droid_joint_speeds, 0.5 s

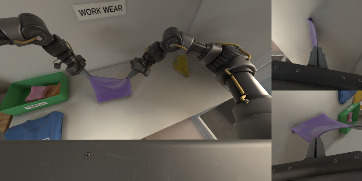R joints 83 21 -77 100 -62 4 157, 511 33 250, -2 64 -77, -19 75 63, 2. L joints 108 50 -109 105 -67 20 58, 512 293 244, 0 -31 -95, 100 0 0, 3. Torso joints 763. Base. Head 0 56. Camera 121 0 666, 56 0 -83, 0 -100 0

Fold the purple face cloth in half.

[0.09, 0.03, 0.04, 0.29, -0.04, -0.03, 0.12, 0.96, 0.12, 0.12, 0.07, 0.29, -0.08, 0.03, 0.18, 1.00, 0.000, 0.000, 0.000, 0.000, 0.00, 0.00]
